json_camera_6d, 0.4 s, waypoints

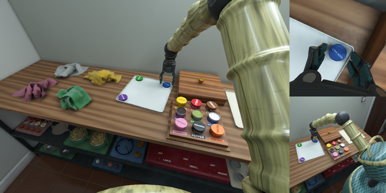R 159 -110 912, 0 75 66, 97 15 -17, 71. Base. Head 1 41. Camera 1381, 0 -75 -66
{"arm": {"position": [0.159, -0.110, 0.912], "rotation": [0.229, -0.639, 0.734, 0.974, 0.151, -0.172], "gripper": 0.071}, "base": [0.000, 0.000, 0.000], "head": [0.021, 0.719]}

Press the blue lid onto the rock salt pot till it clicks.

{"arm": {"position": [0.160, -0.100, 0.922], "rotation": [0.228, -0.639, 0.734, 0.974, 0.150, -0.172], "gripper": 0.071}, "base": [0.000, 0.000, 0.000], "head": [0.021, 0.719]}
